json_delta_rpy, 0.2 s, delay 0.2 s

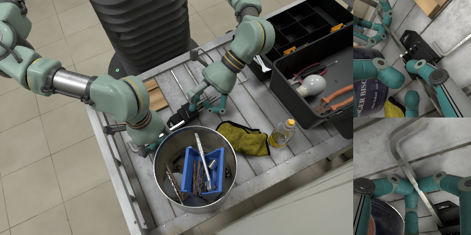R 594 -167 7, 7 4 -100, -63 78 -1, 4, tips 0 -7 133, 14 9 133, -6 2 133. L 560 -28 36, 9 -78 -62, -92 16 -34, 10, tips 0 -1 147, 16 -10 108, -16 -9 108. Base. Camera 858 -147 643, -43 9 -90, 44 89 -12

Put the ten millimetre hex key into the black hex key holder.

{"right": {"position": {"x": 0.0, "y": 0.6, "z": -0.2}, "grip": 0.05}, "left": {"grip": 0.16}}
